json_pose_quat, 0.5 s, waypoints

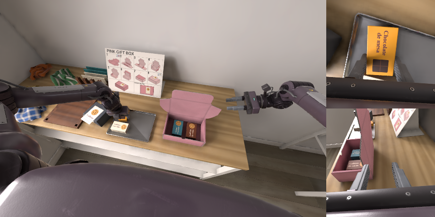R 575 -251 1046, 0 91 -40, 100 0 0, 45. L 458 348 895, 17 4 -98, 21 -98 -1, 51. Base. Head 12 55. Camera 128 15 1554, 56 12 -82, 21 -98 0
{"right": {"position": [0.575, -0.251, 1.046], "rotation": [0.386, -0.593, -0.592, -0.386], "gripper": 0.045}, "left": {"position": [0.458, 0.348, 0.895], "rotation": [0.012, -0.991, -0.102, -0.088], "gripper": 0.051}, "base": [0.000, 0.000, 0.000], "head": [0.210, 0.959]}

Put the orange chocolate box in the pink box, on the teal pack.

{"right": {"position": [0.574, -0.251, 1.047]}, "left": {"position": [0.443, 0.268, 0.949], "rotation": [0.008, -0.993, -0.079, -0.086], "gripper": 0.046}}
